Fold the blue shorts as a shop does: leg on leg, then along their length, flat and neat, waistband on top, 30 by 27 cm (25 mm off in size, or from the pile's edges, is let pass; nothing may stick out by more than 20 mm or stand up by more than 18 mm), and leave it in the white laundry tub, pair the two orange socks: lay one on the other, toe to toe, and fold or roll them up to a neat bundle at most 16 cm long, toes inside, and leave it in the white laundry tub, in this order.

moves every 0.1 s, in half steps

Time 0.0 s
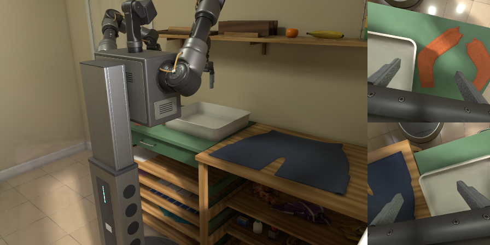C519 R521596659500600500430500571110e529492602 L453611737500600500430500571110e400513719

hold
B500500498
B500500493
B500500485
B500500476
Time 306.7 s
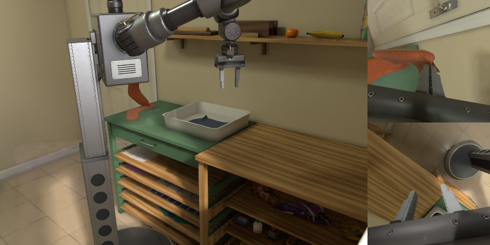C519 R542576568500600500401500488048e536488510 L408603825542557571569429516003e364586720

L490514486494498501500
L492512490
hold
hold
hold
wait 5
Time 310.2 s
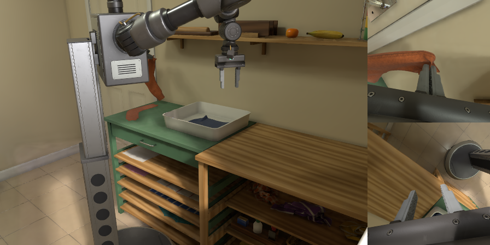C519 R543576568500600500401500488048e535488510 L439583852556533576562423488003e384577741

hold
hold
hold
hold
hold
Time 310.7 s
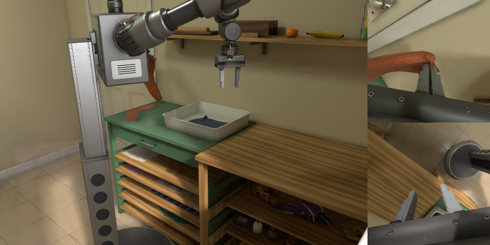C519 R542576568500600500401500488048e535488510 L439583852556533576562423488003e384577741

hold
hold
hold
hold
hold
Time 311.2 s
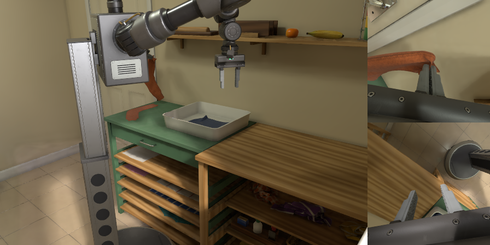C519 R542576568500600500401500488048e535488510 L439583852556533576562423488003e384577741

hold
hold
hold
hold
hold
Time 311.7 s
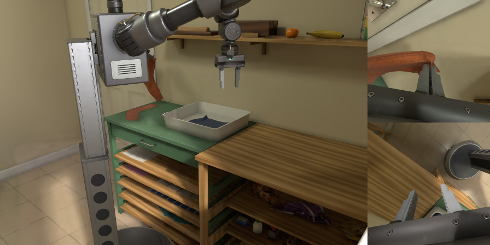C519 R542576568500600500401500488048e535488510 L439583852556533576562423488003e384577741

hold
hold
hold
hold
hold
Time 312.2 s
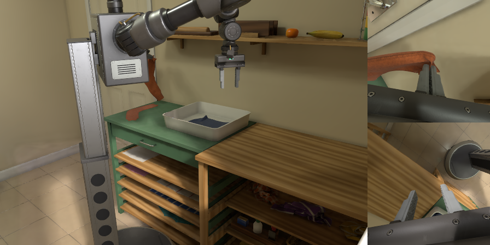C519 R542576568500600500401500488048e535488510 L439583852556533576562423488003e384577741

hold
hold
hold
hold
hold
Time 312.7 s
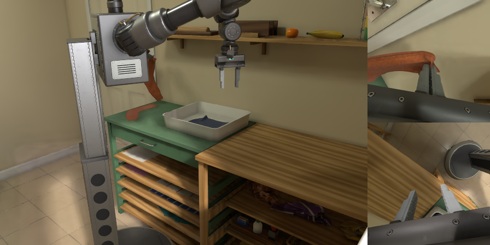C519 R542576568500600500401500488048e535488510 L439583852556533576562423488003e384577741

hold
hold
hold
hold
hold
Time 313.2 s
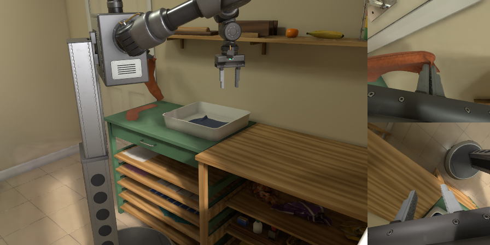C519 R542576568500600500401500488048e535488510 L439583852556533576562423488003e384577741

L497504493498498499500
L491508487497496501500
L487512483495496504500
L484514480495494504500
L482516479493494503500
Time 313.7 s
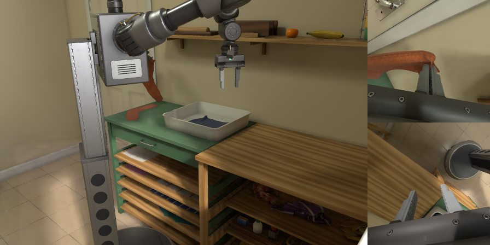C519 R542576568500600500401500488048e535488510 L436586849552536577564424493003e382579739

L479516477493494503500
L478516475492494505500
L476518473492494505500
L476516471492496502500
L474518470492498502500
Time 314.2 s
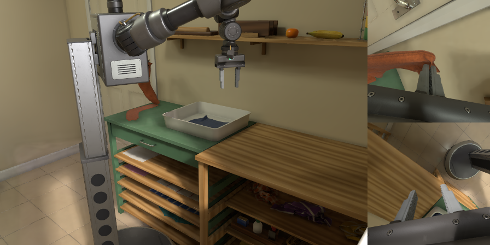C519 R542576568500600500401500488048e535488510 L431590843548542577566425500003e378582734

L471518470492498502500
L471518470491498504500
L471520470491498504500
L474522470492498502500
L476522471492498502500
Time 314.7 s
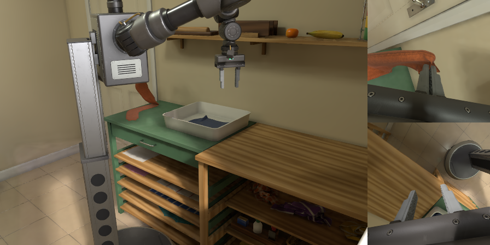C519 R542576568500600500401500488048e535488510 L424595835545549574568427507003e373584729

L476522471492498502500e490512482
L476522473492496502500
L478524475492496502500
L479524477492498502500
L479522477493498500500
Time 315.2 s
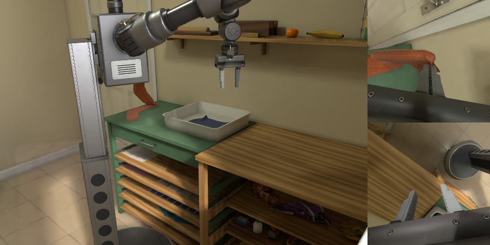C519 R542576568500600500401500488048e535488510 L418601829543555572569429514003e370587724

L482520479493498500500
L482518479493498500500
L485516483494498501500
L488514485494498501500
hold
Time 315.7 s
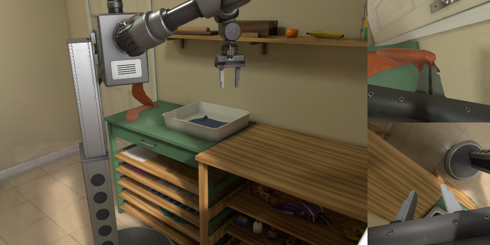C519 R542576568500600500401500488048e535488510 L414605824541559570569430518003e367588721

hold
L500502500
hold
L500500500
hold
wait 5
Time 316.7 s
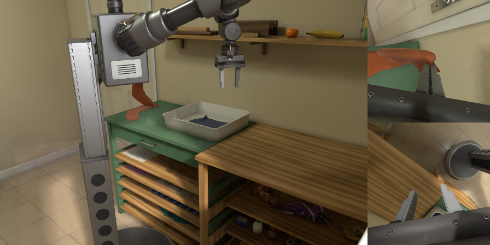C519 R542576568500600500401500488048e535488510 L414605824541559570569430519003e367588721

L497506493499498502500
L493512489497496501500
L491518485496496500500
L490520482494494499500
L489522479494494499500
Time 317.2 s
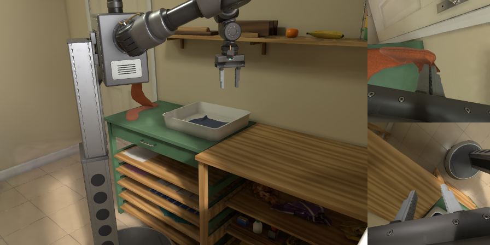C519 R542576568500600500401500488048e535488510 L412609821539561569568430523003e367589719

L488524478492494497500
L487526475491494499500
L487526475491492499500
L487526475493492500500e504516479
L487526475494492499500
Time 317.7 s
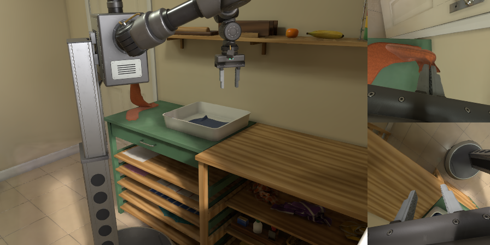C519 R542576568500600500401500488048e535488510 L409615815535565567566432532003e366592714

L487526475492494497500
L486526477492494497500
L487524480493494500500
L488522481493494500500
L492518483494494499500
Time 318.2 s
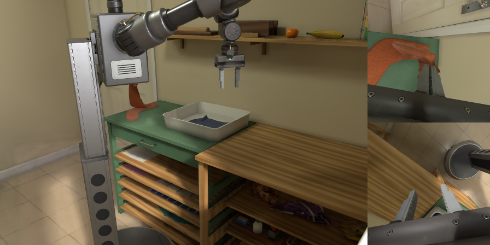C519 R542576568500600500401500488048e535488510 L406621810533569565563433539003e365595709

L492514486496496500500
L496508491
hold
hold
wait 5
L492504497498496499500
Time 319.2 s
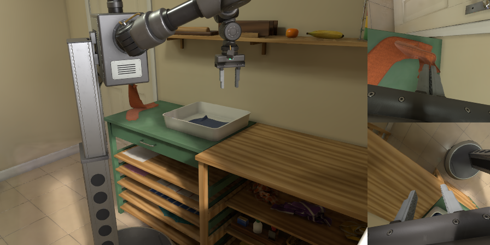C519 R542576568500600500401500488048e535488510 L405623809532569564563433541003e365595708

L484510495497494498500
L479516492494494499500
L479518489494494499500
L480518487492492497500
L482520487492490497500
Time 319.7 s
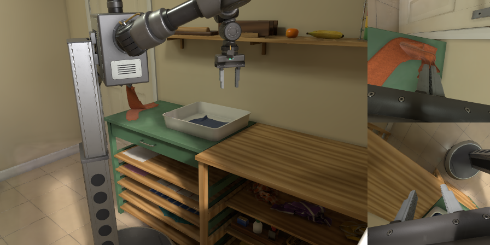C519 R542576568500600500401500488048e535488510 L401626807530572563559434547003e364596706

L485522486492488497500
L487524483492488497500
L492526476490488496500e511514483
L496526472490488496500
L500528469490486496500
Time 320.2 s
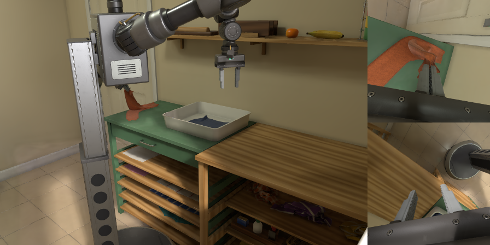C519 R542576568500600500401500488048e535488510 L398632802525576560552437557003e365598702

L502528466489486498500
L505530465489484498500
L508530465490484496500
L510532466490486496500
L508532468490486496500
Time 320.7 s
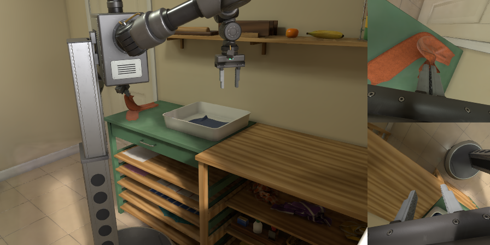C519 R542576568500600500401500488048e535488510 L399640793520580557542441568003e368602696

L506532471489486498500
L506532471489486498500e523518479
L507532474492488497500
L506532475492488497500
L506532475492488497500
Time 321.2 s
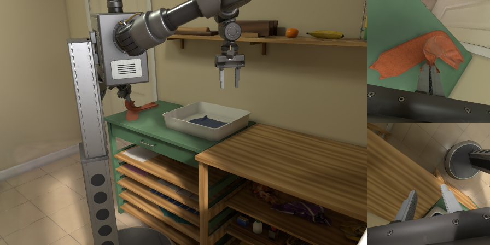C519 R542576568500600500401500488048e536488510 L401648787516584553533445577003e373606690

L507530478491488499500
L508530479491490499500
L507528481492490497500
L507528481492490497500
L506524483494492499500
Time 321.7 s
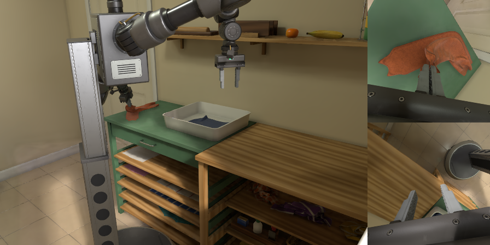C519 R542576568500600500401500488048e536488510 L403655781512587548525451583003e376608687

L506520487496494500500
L505518489497494498500
L504512493497496498500
hold
L500500500
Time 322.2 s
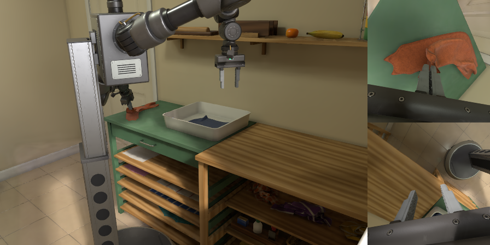C519 R542576568500600500401500488048e536488510 L404659779512588546521453586003e378609685

hold
hold
hold
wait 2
L500506496496500502500
L503510492492500502500
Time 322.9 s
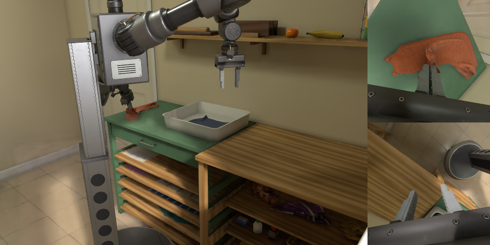C519 R542576568500600500401500488048e536488510 L404659779511588545521453586003e378609686

L506514487489500503500
L506516487486498503500
L507520485483500504500
L506518487483500504500e527504529
L506518487481500504500
